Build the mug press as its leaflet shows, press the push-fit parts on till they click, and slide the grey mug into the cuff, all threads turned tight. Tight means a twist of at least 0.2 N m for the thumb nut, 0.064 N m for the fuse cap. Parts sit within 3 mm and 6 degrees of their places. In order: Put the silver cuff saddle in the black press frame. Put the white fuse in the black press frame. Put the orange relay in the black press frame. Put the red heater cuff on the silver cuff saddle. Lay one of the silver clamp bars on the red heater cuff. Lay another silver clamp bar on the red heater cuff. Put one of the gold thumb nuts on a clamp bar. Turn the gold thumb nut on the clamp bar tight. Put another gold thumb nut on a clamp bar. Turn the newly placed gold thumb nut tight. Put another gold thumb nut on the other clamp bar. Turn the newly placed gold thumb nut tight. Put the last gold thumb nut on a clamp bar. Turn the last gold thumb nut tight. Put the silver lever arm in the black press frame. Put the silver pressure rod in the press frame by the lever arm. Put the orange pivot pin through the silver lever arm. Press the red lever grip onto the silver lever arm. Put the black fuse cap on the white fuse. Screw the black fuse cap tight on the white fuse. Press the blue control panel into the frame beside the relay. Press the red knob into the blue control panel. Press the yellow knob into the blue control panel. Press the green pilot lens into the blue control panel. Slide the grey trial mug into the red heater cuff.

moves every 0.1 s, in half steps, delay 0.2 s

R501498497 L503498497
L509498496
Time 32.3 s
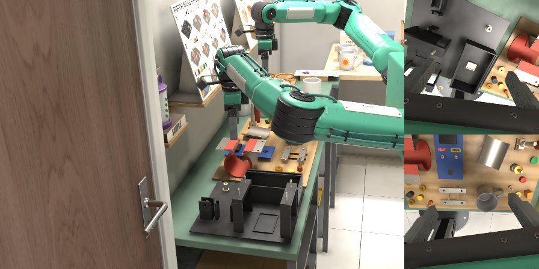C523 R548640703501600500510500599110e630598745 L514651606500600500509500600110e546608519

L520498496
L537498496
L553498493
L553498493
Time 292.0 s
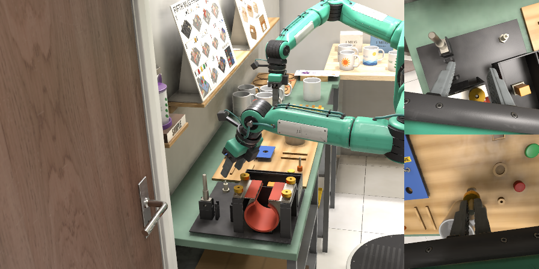C523 R560680725492599486528516595009e629599795 L511674589464587534572502570050e614631528

R515464379470494516500e483502480 L579474605520560518500
R516462381470496516500 L579474605522560517500
R514462387472496516500 L581474605526560513500
R514466398476496515500 L581476605526560511500
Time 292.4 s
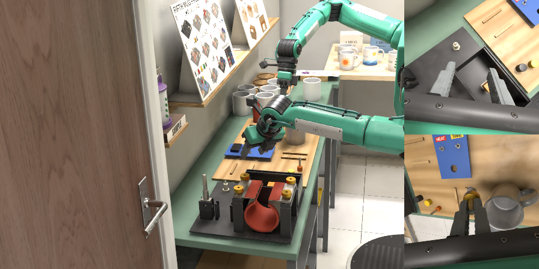C523 R562673700481592467522537590009e626599791 L528669608471578556592506539050e621631525

R511474422481498510500 L576480610523552507500
R508482451487498508500e490498481 L570486614519542506500
R505490477 L565490619517532504500
L561492621512526503500
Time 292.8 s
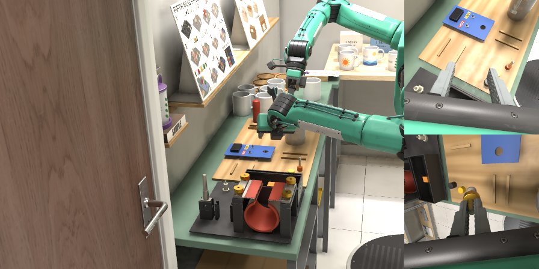C523 R564666679473583452515553583009e622599786 L543665629492566575599511501050e618631526

L559494618512524501500e426498537
Re498498498 L554496608510522501500e428494541
L542496581508516501500
L529496553504510500500
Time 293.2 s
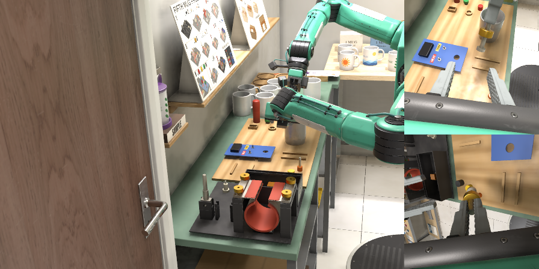C523 R564665676472581449514556582009e622598784 L556664654507558581597514482050e605631532

L515496526
hold
hold
hold
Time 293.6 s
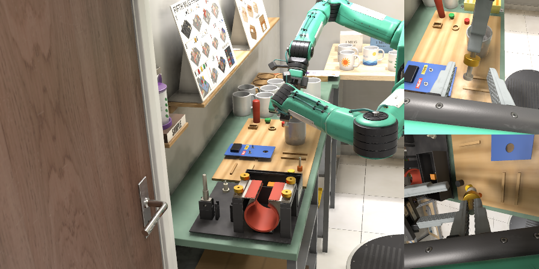C523 R564665676472581449514556582009e622597784 L562664666514555582596514474050e596631538

hold
L502500504500500502500
L505502507
L508504515500500502500
L507508521500500502500
L507512527
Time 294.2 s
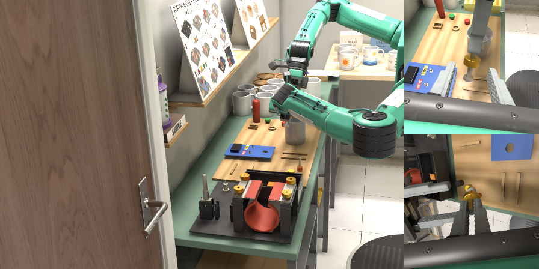C523 R564666676472581449514556582009e622597784 L562664667513555582595515474050e596631538

L507512527500500502500
L507512525
L507512521
L506508517
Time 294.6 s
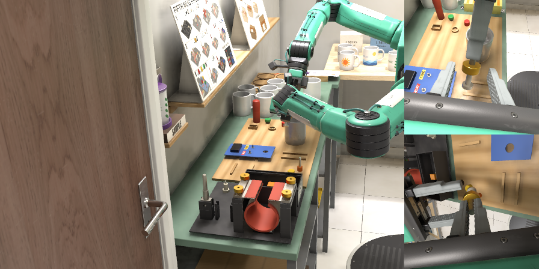C523 R564666676472581449514556582009e622597784 L563667672513555582595516474050e592631541

L503506512
hold
hold
L502496502500500500460
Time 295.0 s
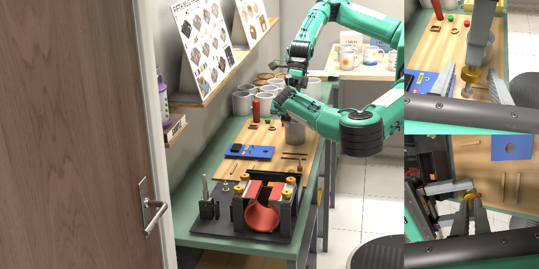C523 R564666676472581449514556582009e622597784 L564669675513555582595517474050e590632543

L504496501500500500460
L504498501500500500460
L502498500500500502490
L502498500500500502490
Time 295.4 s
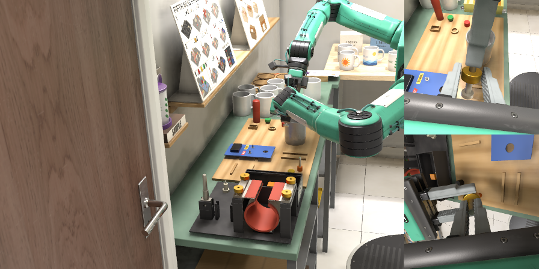C523 R564665676472581449514556582009e622597784 L564669676513555583595516474029e589632543

L502498502500500500490
L504498501
hold
hold
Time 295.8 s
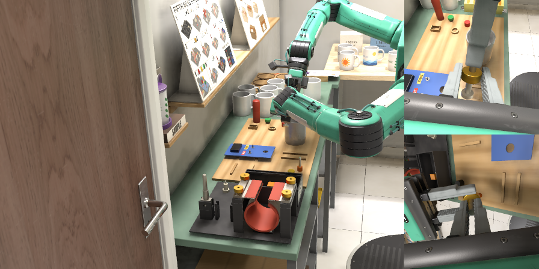C523 R564666676472581449514556582009e622597784 L564669675513555583595517474029e589632543

hold
hold
R502498502500500500521
hold
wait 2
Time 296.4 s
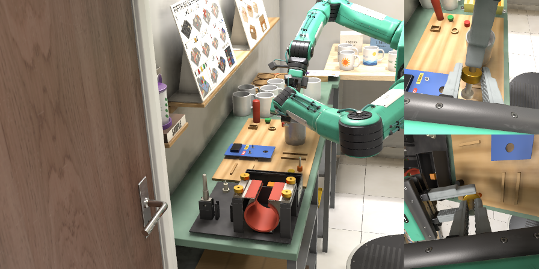C523 R564666676473582449514556582021e622597784 L564669675513555583595516474029e589632543

R504494503
R507488507
R509480511 L495498493498496500500
R514474514502496502500 L485498478492488501500
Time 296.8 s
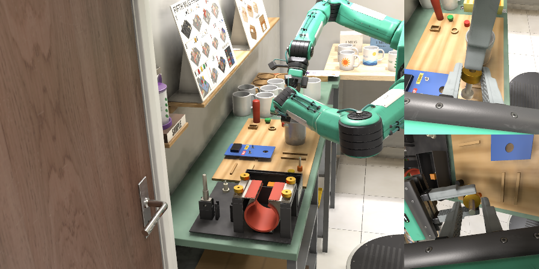C523 R565665677473582449514556582030e622597784 L564669675513555583595516474029e589632543

R515482508506486501497 L466498452484476502500
R517502490512474501500 L446500424476464501500
R513528472518464502500 L429500400471454497500
R511546458525454505500 L422502389469448496500
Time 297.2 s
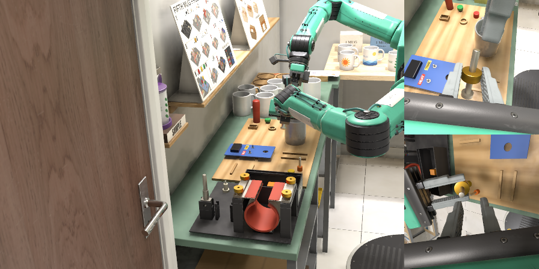C523 R567662679475583450508553584027e624596787 L559669669503561579598515485029e593631541

R511556454527450507500 L422500387467444494500
R510558452525448509500e457530425 L424500386467444492500
R508556453524448511500e462524424 L428498388468446488500
R508556453524448513500e466522424 L430498388472448485500
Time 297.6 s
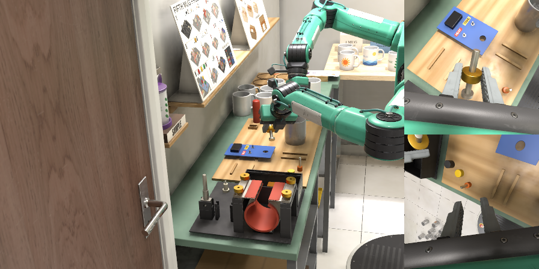C523 R569672670488590459478538590027e616602777 L542670646479577560598512519029e602630534

R508556453522448517500e470522423 L430496388474446483500
R506556453521448520500e475524427 L432496387473446479500e483488510
R504554453519450520500e479524428 L434496389475446477500e473486513
R503550455515452520500e482522434 L434494389479446474500e470486520
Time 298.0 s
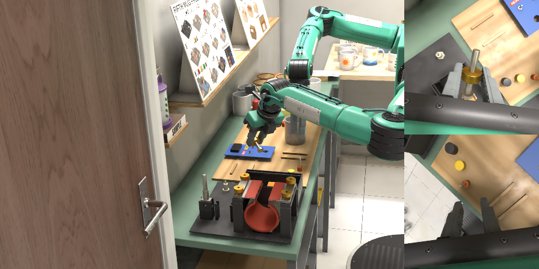C523 R570684660492595470442520579027e609607761 L527670622471589534585508552029e604630533

R504540463512462517500 L438496389480446472500e466488522
R505528473508472513500 L438496387484446470500
R503514488503484508500 L441496394486448471500
R503506496500494504500 L444500404489450473500
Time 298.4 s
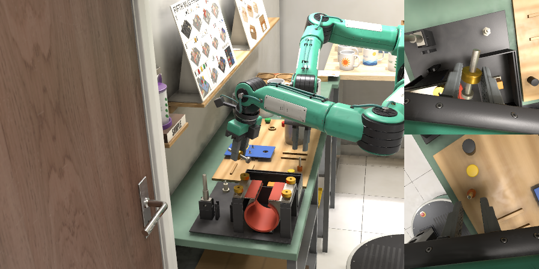C523 R570694651488597478419504558027e605611748 L513670598481597511560503580029e599627536

L457510427491462479500
L474524453494476487500
R502496502 L489536477497488492500
L499544494
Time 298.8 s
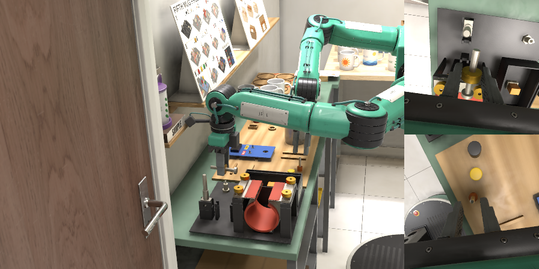C523 R570695649487597478416501554027e605612745 L502672580497600502533499595029e591625542

L502548502
L502548502e495504505
L502546502
L502544502
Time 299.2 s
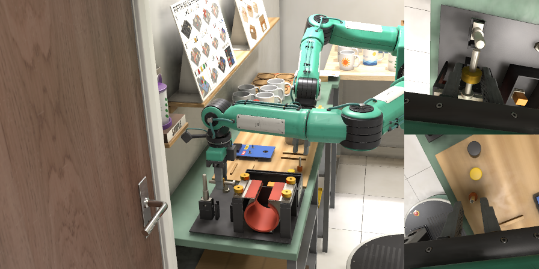C523 R570695649487597478416501554027e605612745 L501682578499600501530500596029e589627544

L504538501
L504526501
L504512501
hold
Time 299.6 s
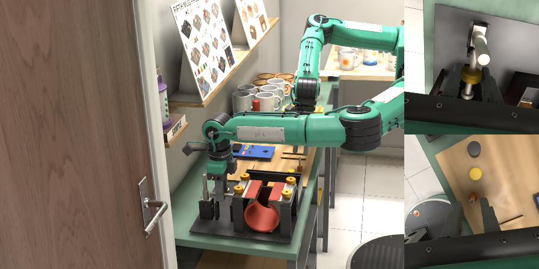C523 R570695649487597478416501554027e605612745 L501691578499600501530500596029e589628544

L502498500
hold
hold
L506500501
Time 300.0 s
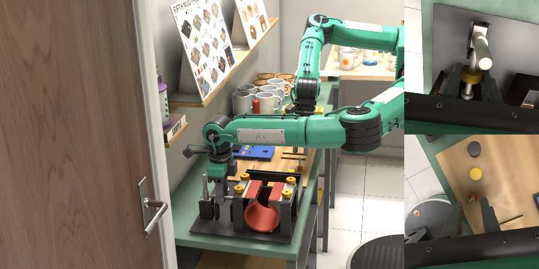C523 R570695649487597478416501554027e605612745 L501693578499600501530500596029e589629544

L510502499
L508504499
L504502500
L502504502
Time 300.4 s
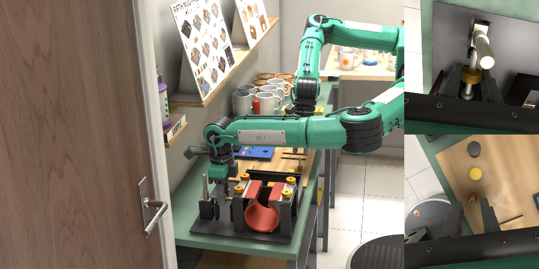C523 R570695650487597478416501554027e605612745 L502694578499600501530500596029e589629543

L504506501
hold
hold
L502496502
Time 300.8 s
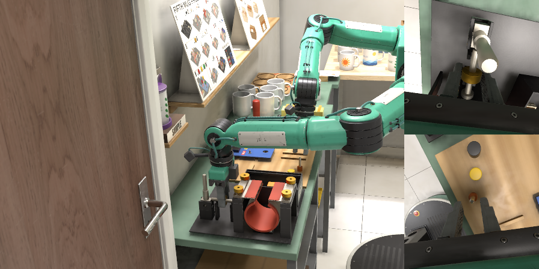C523 R570695650487597478416501554027e605612745 L502695578499600501530500596029e589630543

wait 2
R502502502 L502502502
R502506500 L502508502
R500516500502500502500 L502510500
R500522498 L504510500
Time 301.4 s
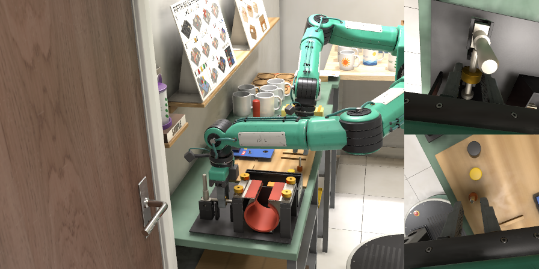C523 R570695650487597478416501554027e605612746 L502696578499600501530500596029e589630543

R502524498 L504508500
R504524500 L502504502500500502513
R504518501 L502500502
R502512502 L502496502
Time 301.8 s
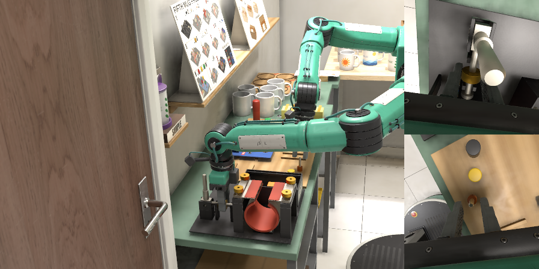C523 R569700649486597479416500554027e604614744 L502699578499600501530500596029e589630543

L504490501
R502500502500500500473 L502482502
L502470500
L502462500
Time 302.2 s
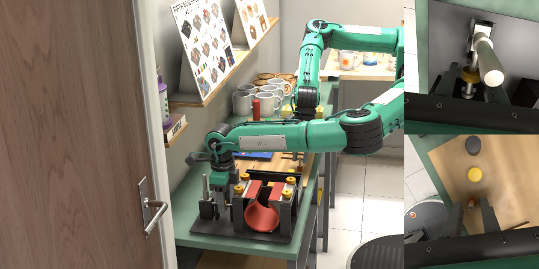C523 R569703649486597479416500554027e604616744 L502698578498600501530500595042e589630543

L502462502
L502468502
L502480502
L502488502
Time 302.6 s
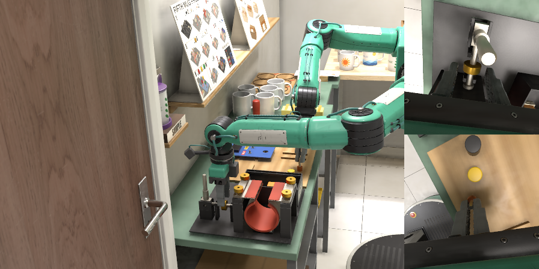C523 R569703649486597479416500554007e604616744 L502692578498600501530500595042e590629543

hold
hold
hold
R504488500
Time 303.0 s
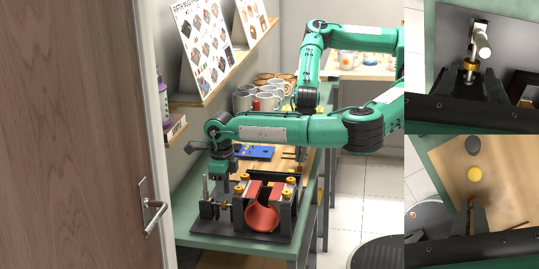C523 R569703649486597479416500554007e604616744 L502690578498600501530500595042e590629543

R504476500
R502458502e504478500
R502450502e506472501 Le492494503
R502454502
R504466501
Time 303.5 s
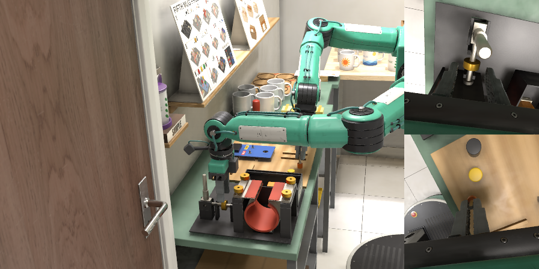C523 R569699649486597479416500554007e604613744 L502690578498600501530500595042e590629543

R502482502
hold
hold
hold
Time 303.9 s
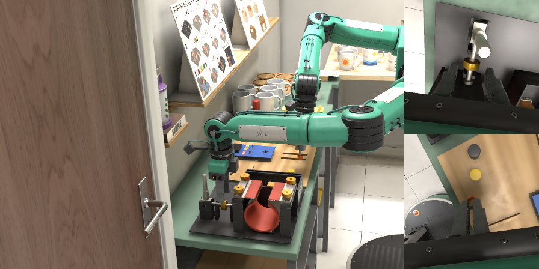C523 R570692649486597479416500554007e605610745 L502690578498600501530500595042e590628543

R501494506495500505500 L509482509498498498500
R500488514489502511500 L514464518498494496500
R495478527481504523500 L522434536497490492500
R492470535474504531500 L532412550497486490500
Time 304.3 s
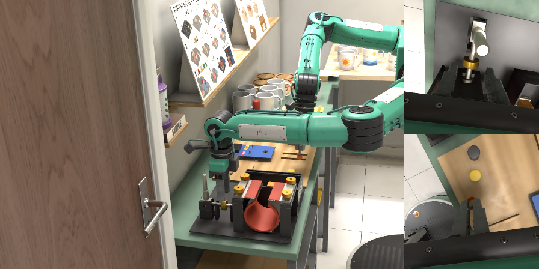C523 R569691650484596477416500554007e605609746 L503688579499600500529500596042e590628543

R491464541466504538500 L542406563496480486500
R493460543465504541500 L547416573496474482500
R495458541465502541500 L555444588497464474500e462478537
R493458541467502540500 L565470601496458468500e462482539
